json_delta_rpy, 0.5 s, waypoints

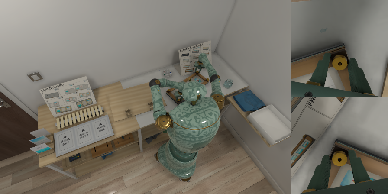R 622 -470 63, 0 0 -100, -62 -78 0, 33. L 359 -86 62, 0 1 -100, 29 96 1, 33. Base. Camera -354 544 1382, 54 -21 -82, -37 -93 -1

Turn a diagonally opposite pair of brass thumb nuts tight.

{"right": {"position": {"x": -0.2, "y": -0.4, "z": 0.3}, "rotation": {"roll": -0.3, "pitch": -0.3, "yaw": -12.2}, "grip": 0.00}, "left": {"position": {"x": -0.3, "y": -0.2, "z": 0.2}, "rotation": {"roll": -0.1, "pitch": 0.2, "yaw": -5.7}, "grip": 0.00}, "base": {"forward": 0.0, "left": -0.2, "turn_left": 0.0}}
